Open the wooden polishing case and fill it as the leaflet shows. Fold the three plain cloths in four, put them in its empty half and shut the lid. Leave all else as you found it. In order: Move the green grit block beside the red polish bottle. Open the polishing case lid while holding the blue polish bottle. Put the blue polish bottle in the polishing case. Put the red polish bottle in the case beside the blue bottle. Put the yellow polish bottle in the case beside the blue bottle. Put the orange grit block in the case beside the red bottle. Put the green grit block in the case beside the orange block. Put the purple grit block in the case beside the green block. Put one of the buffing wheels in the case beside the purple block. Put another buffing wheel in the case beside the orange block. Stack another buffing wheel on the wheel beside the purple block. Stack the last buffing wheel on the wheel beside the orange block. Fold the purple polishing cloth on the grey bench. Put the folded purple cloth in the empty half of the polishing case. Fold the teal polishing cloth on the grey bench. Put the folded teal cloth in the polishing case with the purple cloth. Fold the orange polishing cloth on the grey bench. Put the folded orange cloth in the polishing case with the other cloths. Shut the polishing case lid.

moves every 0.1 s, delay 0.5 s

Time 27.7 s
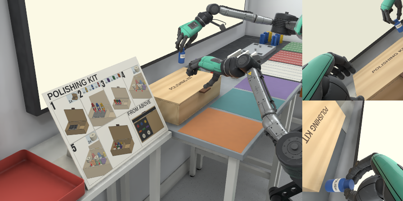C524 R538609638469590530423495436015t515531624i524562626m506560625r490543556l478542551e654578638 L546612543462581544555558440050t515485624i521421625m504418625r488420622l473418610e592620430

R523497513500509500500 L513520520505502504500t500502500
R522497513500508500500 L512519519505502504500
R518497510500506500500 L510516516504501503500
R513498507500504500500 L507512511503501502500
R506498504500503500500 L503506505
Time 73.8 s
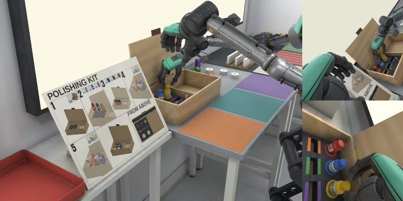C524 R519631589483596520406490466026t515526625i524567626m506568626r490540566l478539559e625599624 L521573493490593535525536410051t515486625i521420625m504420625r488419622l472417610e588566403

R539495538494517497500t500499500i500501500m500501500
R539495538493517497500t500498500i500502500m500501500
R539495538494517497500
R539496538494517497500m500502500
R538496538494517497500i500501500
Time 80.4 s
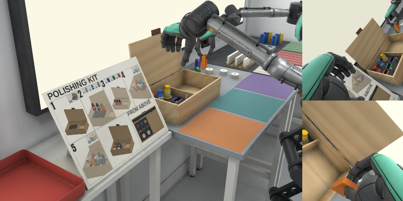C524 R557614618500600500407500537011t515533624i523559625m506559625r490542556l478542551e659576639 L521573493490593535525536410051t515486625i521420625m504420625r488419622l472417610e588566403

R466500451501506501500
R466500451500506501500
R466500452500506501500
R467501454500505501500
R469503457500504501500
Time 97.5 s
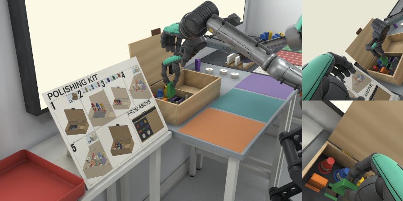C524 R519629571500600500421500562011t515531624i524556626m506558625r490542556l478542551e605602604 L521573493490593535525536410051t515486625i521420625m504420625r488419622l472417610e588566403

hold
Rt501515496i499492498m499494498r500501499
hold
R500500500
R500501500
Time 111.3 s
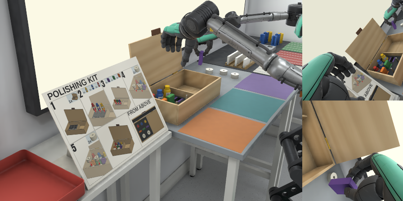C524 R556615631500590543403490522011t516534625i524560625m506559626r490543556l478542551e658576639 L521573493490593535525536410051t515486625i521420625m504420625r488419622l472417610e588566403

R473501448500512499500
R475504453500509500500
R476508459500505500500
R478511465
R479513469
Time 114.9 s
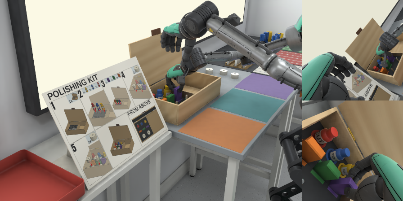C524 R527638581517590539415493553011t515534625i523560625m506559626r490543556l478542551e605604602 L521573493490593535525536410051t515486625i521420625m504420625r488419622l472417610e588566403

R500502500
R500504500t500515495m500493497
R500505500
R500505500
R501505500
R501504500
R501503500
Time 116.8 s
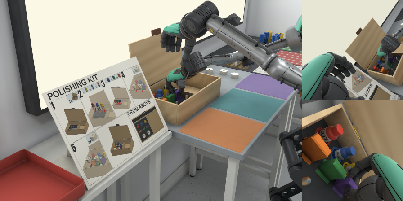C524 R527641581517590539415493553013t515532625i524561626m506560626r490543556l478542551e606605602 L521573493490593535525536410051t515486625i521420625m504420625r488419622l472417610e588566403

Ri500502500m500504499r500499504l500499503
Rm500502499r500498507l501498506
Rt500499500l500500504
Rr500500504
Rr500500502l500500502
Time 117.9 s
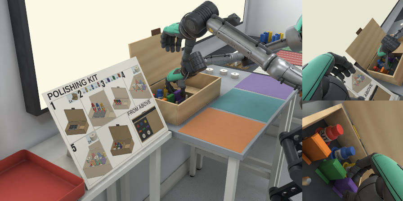C524 R527641581517590539415493553023t515527624i524565626m506566625r490541565l478540558e606605602 L521573493490593535525536410051t515486625i521420625m504420625r488419622l472417610e588566403

R501488500
R501484500t500499500i500502500m500501500
R503478500
R505474502t500498500i500503500m500503500
R509472506499498500500t500497500e502489512
R514474511498496500500i500502500
R522481521496491500500t500497500i500503500m500503500
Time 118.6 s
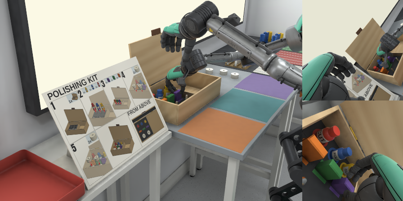C524 R527637580517590539415493553023t515527624i524566626m506566625r490540566l479539559e605604602 L521573493490593535525536410051t515486625i521420625m504420625r488419622l472417610e588566403

R530491531494487500500
R535496537493484500500t500496500i500504500m500504500
R537497539493483500500t500498500i500502500m500502500
R537498538493483500500t500496500i500504500m500504500
R537498538493483500500t500498500i500502500m500502500e571466540
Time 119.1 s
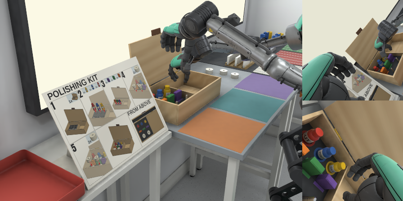C524 R532625585515591538412494548030t515524624i524569626m506569625r490540566l479539560e609600610 L521573493490593535525536410051t515486625i521420625m504420625r488419622l472417610e588566403

R536498538493483500500t500495500i500504500m500504500e574451534
R536497539493483500500t500498500i500501500m500502500
R536497539493483500500t501495500i500504500m500504500
R537497539493483500500t501498500i500502500m500502500
R537498539492484500500t500495500i500505500m500505500
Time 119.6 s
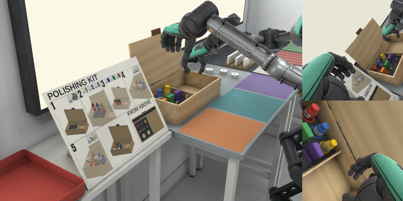C524 R550624603504595530402498521039t515520624i524574626m506574625r490540566l479539560e640593633 L521573493490593535525536410051t515486625i521420625m504420625r488419622l472417610e588566403

R536499540492484500500t500498500i500502500m500502500
R534503541493486500500t500497500i500503500m500503500e533464483
R534507543495487499500t500498500e527488488
R534511542496487498500i500502500
R535513540496487497500
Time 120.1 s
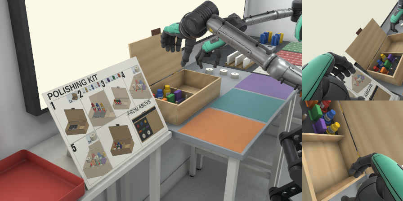C524 R568623621497598518400499492048t515515624i524578626m506579625r490540566l479539560e673557636 L521573493490593535525536410051t515486625i521420625m504420625r488419622l472417610e588566403

R534513539496487497500
R534514538496486497500t500499500m500501500
R534514538496486497500
R534514538496487497500
R530515535497489497500
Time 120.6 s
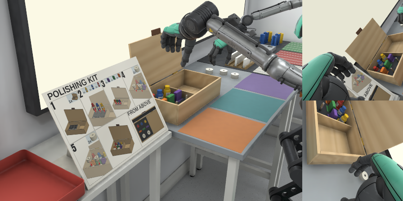C524 R587628642496600508406499467054t515512624i524582626m506581625r490540566l479539560e686550631 L521573493490593535525536410051t515486625i521420625m504420625r488419622l472417610e588566403

R525517530498492498500
R519519524499495499500
R514520518500498499500
R509518513
R507513509
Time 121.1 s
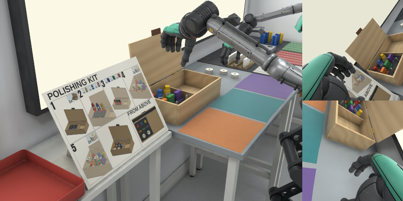C524 R602634659499600501414499450056t515511624i524582626m506582625r490540566l479539560e687557632 L521573493490593535525536410051t515486625i521420625m504420625r488419622l472417610e588566403

R504507505
hold
hold
hold
hold
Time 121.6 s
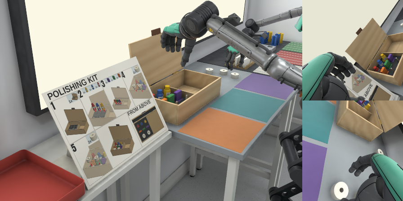C524 R609643668500600500416500446056t515511624i524582626m506582625r490540566l479539560e684561634 L521573493490593535525536410051t515486625i521420625m504420625r488419622l472417610e588566403

R500502500
R499506500
R499510500
R500512500
R500512500
R500511499t500501500m500499500
R500510499
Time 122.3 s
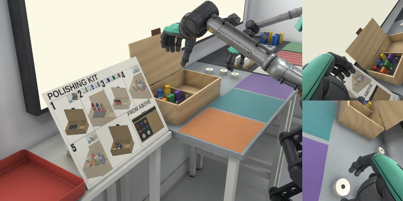C524 R609644668500600500416500446056t515511624i524582626m506582625r490540566l479539560e683561634 L521573493490593535525536410051t515486625i521420625m504420625r488419622l472417610e588566403

R500509500
R500507500
R500505500
R500503500
hold
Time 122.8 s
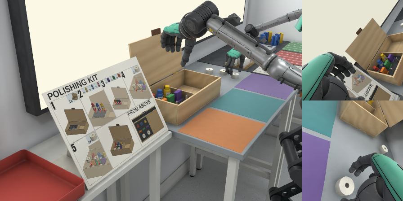C524 R609650668500600500416500446055t515512624i524582626m506582625r490540566l479539560e682563635 L521573493490593535525536410051t515486625i521420625m504420625r488419622l472417610e588566403

hold
Rt500503500i500497500m500497500
Rt500505500i500495500m500495500
Rm500495500
Rt500504500i500495500m500495500
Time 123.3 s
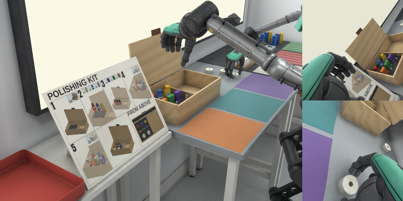C524 R609653668500600500416500446055t515512624i524582626m506581625r490540566l479539560e681564635 L521573493490593535525536410051t515486625i521420625m504420625r488419622l472417610e588566403

Rt500504500i500494500m500495500
Rt500504500i500494500m500495500
Rt500504500i500494500m500495500
Rt500504500i500494500m500495500
Rt500499500i500499500m500495500
Rm500495500
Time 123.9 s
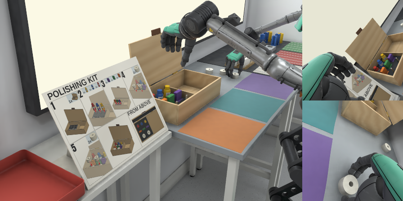C524 R609653668500600500416500446044t515517624i524576626m506575625r490540566l479539560e681564635 L521573493490593535525536410051t515486625i521420625m504420625r488419622l472417610e588566403

Rt500503499i499497499m500499499
Rt501509499i499494499m500499499r500501499l500500499
Rt501512498i499494499m500498499r500500497l501500497
hold
Rm500497499r500500497
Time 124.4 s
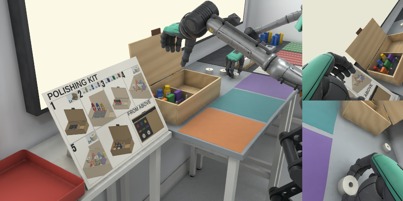C524 R609653668500600500416500446036t515518625i524570626m506568626r490540566l479539560e681564635 L521573493490593535525536410051t515486625i521420625m504420625r488419622l472417610e588566403

Ri500494499r500500497l501501497
Rm500496499
Ri499493499r500500497
Rr500500497l500500498
Ri499493498l500500498
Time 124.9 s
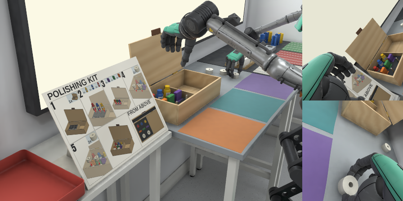C524 R609653668500600500416500446033t515521624i524569626m506568625r490540563l479539557e681564635 L521573493490593535525536410051t515486625i521420625m504420625r488419622l472417610e588566403

R500497500t500510498r500501497l500500498
R500491500t500511498l500501498
R500483499t501511498
R499476498m500496498r499501499
R495472493
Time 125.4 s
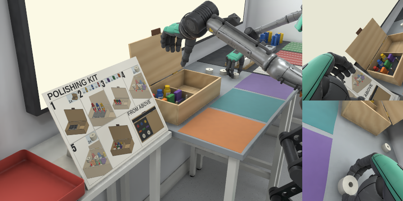C524 R609653668500600500416500446033t515521624i524569626m506568625r490540559l479540554e681564635 L521573493490593535525536410051t515486625i521420625m504420625r488419622l472417610e588566403

R489472485500499500500t502512498r499502499l500501499
R482475476
R475477468500498500500i499493499
R471478463499498500500
R470478461499497500500
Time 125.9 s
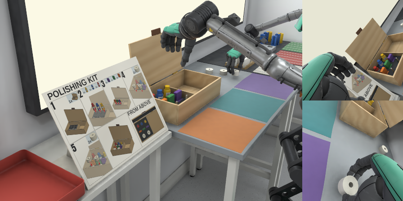C524 R608644667500600500416500446033t514520624i524569625m506568625r490541556l479541551e684561634 L521573493490593535525536410051t515486625i521420625m504420625r488419622l472417610e588566403

R470478461
R470478461500498501500
R469479461500498501500
R469482460500497500500
R468486459499498500500
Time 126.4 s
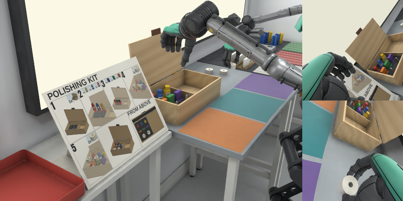C524 R596632651500600500418500443033t515521624i524569626m507568625r490543556l478542550e685558633 L521573493490593535525536410051t515486625i521420625m504420625r488419622l472417610e588566403

R467492457499498500500
R466496455500498501500
R466498454500498501500
R466498454500498501500
R466499454
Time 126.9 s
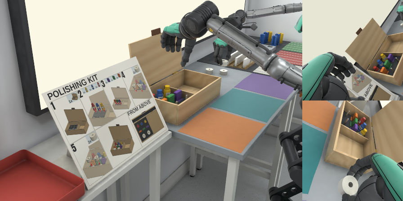C524 R580623632500600500420500440033t515521624i524569626m507568625r490543556l478542550e679560636 L521573493490593535525536410051t515486625i521420625m504420625r488419622l472417610e588566403

R466499454499498500500
R466499455499498500500
R466498455500498501500e454521494
R467499455
R470500458500499501500
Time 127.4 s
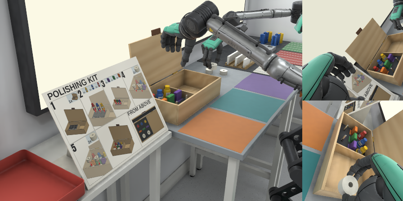C524 R563622609500600500422500437033t515521624i524569626m507568625r490543556l478542550e663571639 L521573493490593535525536410051t515486625i521420625m504420625r488419622l472417610e588566403

R475505463500499500500
R479508468
R481510471
R484511474
R487512478
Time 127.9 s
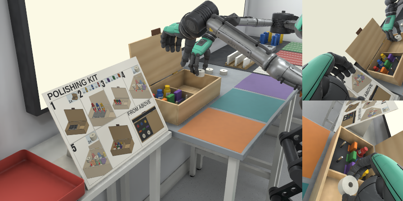C524 R546622587500600499424499435033t515521624i524569626m507568625r490543556l478542550e641582636 L521573493490593535525536410051t515486625i521420625m504420625r488419622l472417610e588566403

R491512485
R495513492
R498512497
R500510499
R500506500
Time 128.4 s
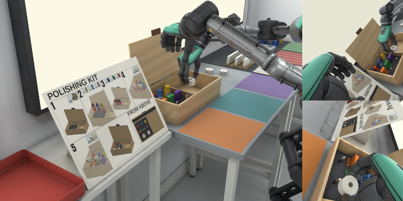C524 R538626574500600499424500435033t515521624i524569626m507568625r490543556l478542550e628588630 L521573493490593535525536410051t515486625i521420625m504420625r488419622l472417610e588566403

R500503500
Rt503513498i499492498m499496499
hold
hold
R500500500
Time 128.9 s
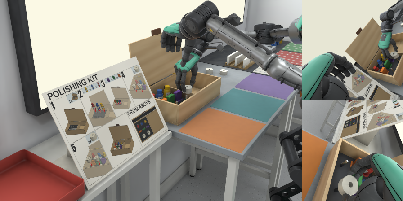C524 R536632571500600499424499435033t515521624i524569626m507568625r490543556l478542550e626590628 L521573493490593535525536410051t515486625i521420625m504420625r488419622l472417610e588566403

R500501501499500499500
R500503501498500499500
R499504501498500498500t501512498
R500505500
R500504500499500499500
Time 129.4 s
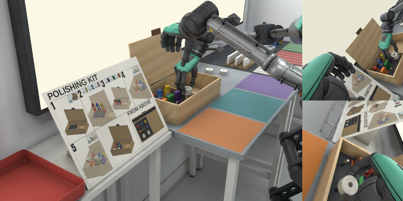C524 R536633571500600499424499435033t516521624i524569626m506568625r490543556l478542550e626590628 L521573493490593535525536410051t515486625i521420625m504420625r488419622l472417610e588566403

R500505500
R500504500
R500505500
R500505500t500512498m500497500
R500504500
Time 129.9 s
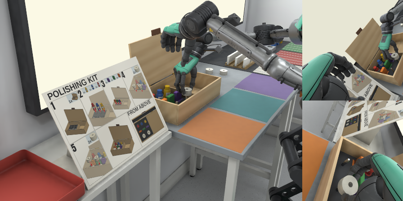C524 R536635571502600497424500435033t516521624i524569626m506568625r490543556l478542550e626591628 L521573493490593535525536410051t515486625i521420625m504420625r488419622l472417610e588566403

R500502500
hold
hold
R500502500
R500503500
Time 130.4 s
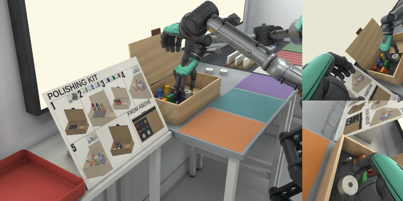C524 R535637571502600497424499435033t515521624i524569626m506568626r490543556l478542550e626592628 L521573493490593535525536410051t515486625i521420625m504420625r488419622l472417610e588566403

R501506500
R501507500e501499501
R500508501
R500507501
R500508500
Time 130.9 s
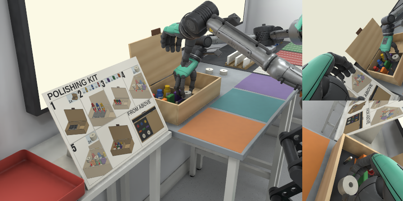C524 R535638571502600497424499435033t515521624i524569626m506568626r490543556l478542550e626592627 L521573493490593535525536410051t515486625i521420625m504420625r488419622l472417610e588566403

R500508500
R500508500
R500508501
R500507501
R500505501
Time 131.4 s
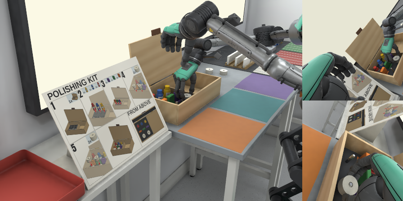C524 R536642571502600497424499435033t515521624i524569626m506568626r490543556l478542550e626592627 L521573493490593535525536410051t515486625i521420625m504420625r488419622l472417610e588566403

hold
hold
hold
Rt501506499i499495499m500498499
Rt500499500i500499500m500499500
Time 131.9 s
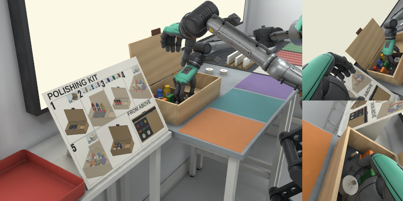C524 R535645571502600497424499435033t515521624i524569626m506568626r490543556l478542550e626594627 L521573493490593535525536410051t515486625i521420625m504420625r488419622l472417610e588566403

Ri500501500m500501500
Rt500498500i500502500m500502500
Rt500498500i500502500m500503500
Rt500497500i500503500m500503500
Rt500496500i500507500m500508500r500500503l500499503
Rt500498500r500499504
Ri499504500r500498507l501498506
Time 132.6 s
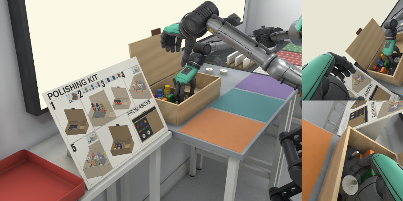C524 R535645571502600497424499435035t515519624i524570626m506569626r490543556l478542550e626594627 L521573493490593535525536410051t515486625i521420625m504420625r488419622l472417610e588566403

Ri499500499l500499503
Rm500500499r500500504
Rt500501500r500500502l500500502
Rr500500502
Rr500500502
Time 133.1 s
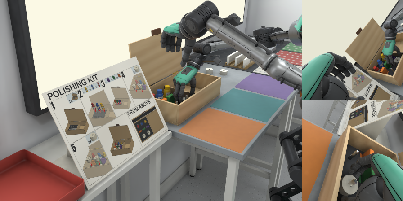C524 R535646571502600497424499435047t515516624i524578626m506578626r490541560l478541554e627594627 L521573493490593535525536410051t515486625i521420625m504420625r488419622l472417610e588566403

Rr500500502l501500502
Rr500499501
R500496499
R500492499l500499501
R500487500
R501483501t500499500i500501500
R501477502
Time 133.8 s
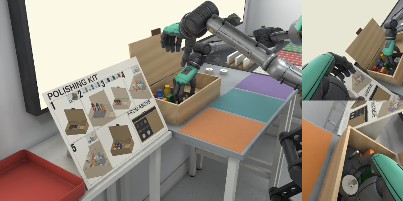C524 R535646571502600497424499435046t515516624i523577625m506577625r490541566l479540559e626594627 L521573493490593535525536410051t515486625i521420625m504420625r488419622l472417610e588566403

R502472503i500502500m500501500
R502468504t500499500
R504468507t500499500m500502500
R509474517499501500500
R517484530499502500500t500498500i500501500
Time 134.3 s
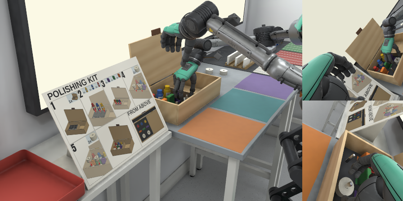C524 R536639571502600497424499435046t515516624i523577625m506577625r490540566l478539560e626592628 L521573493490593535525536410051t515486625i521420625m504420625r488419622l472417610e588566403

R524492542498504501500
R528496548498504501500i500501500m500501500e544482518
R530499551498504500500
R529499552497504500500t500499500i500501500m500501500
R529499551497505500500
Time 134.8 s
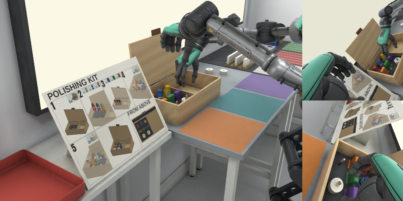C524 R540625580501600496423498436050t515515624i524579625m506579625r490540566l478539560e631587632 L521573493490593535525536410051t515486625i521420625m504420625r488419622l472417610e588566403

R529499551498505501500t500498500i500502500m500501500
R530499551498504501500
R530499552498504501500m500502500
R529499552498504500500
R529500551498505500500
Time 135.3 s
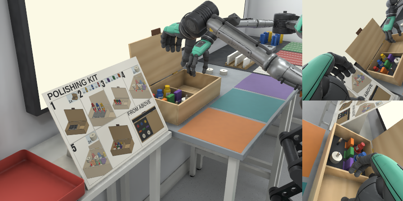C524 R553625603499600492419495442052t515513624i524580625m506580625r490540566l478539560e654577638 L521573493490593535525536410051t515486625i521420625m504420625r488419622l472417610e588566403

R528503550497504500500
R527507549498504500500
R526510548498504500500
R526512547498504501500
R526512547498504501500
